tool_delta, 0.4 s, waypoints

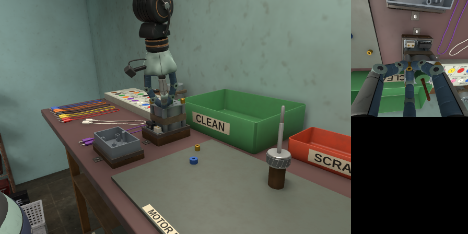R -43 179 677, 3 99 17, -17 -16 97, 8, tips 0 -12 145, 9 7 146, -11 7 146. Base. Camera 300, -1 31 95, 100 5 0

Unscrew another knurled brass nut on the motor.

R500499500500500391492t500506497i490489492m513493492 B500500500
